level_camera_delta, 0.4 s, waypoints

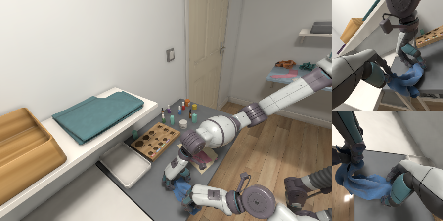R 0 728 425, 18 98 4, -96 18 -21, 55, tips 21 20 153, 30 96 154, 6 95 155. L 45 659 289, -39 92 9, 90 40 -20, 0, tips 24 -54 151, 34 -70 155, 6 -65 152. Base. Camera 755, -5 57 82, 100 9 0

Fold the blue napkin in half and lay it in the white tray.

R500500500500500500499t500500500i499500501m500500500 L471505490499502497500t502471485i495524489m500506497 B500500500
